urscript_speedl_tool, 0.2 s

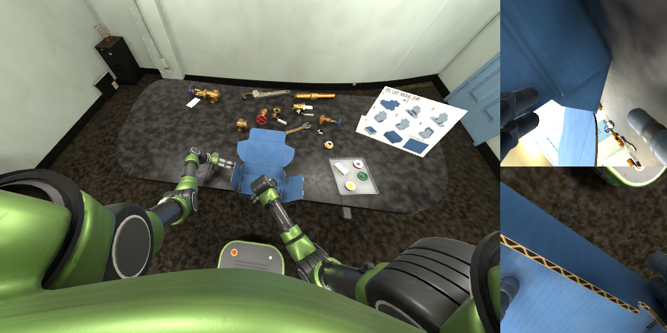R 70 869 328, -17 98 4, -83 -12 -55, 111, tips 0 -65 146, 12 63 147, -12 64 147. L -91 834 495, 96 21 -16, -7 79 61, 76, tips 0 47 145, 12 -46 147, -12 -46 147. Base. Camera 1644, 0 86 50, 100 0 0

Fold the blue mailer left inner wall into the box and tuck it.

speedl(in_tool([0.000, 0.000, 0.000, 0.00, 0.00, 0.00]), a=5) # right
rq_move(62) # right
set_thumb([0.000, 0.000, 0.000]) # right
set_index([0.000, 0.000, 0.000]) # right
set_middle([0.000, 0.000, 0.000]) # right
speedl(in_tool([0.002, -0.003, 0.002, 0.00, 0.00, 0.00]), a=5) # left
rq_move(101) # left
set_thumb([0.000, 0.000, 0.000]) # left
set_index([0.000, 0.000, 0.000]) # left
set_middle([0.000, 0.000, 0.000]) # left
set_base([0.000, 0.000, 0.00])
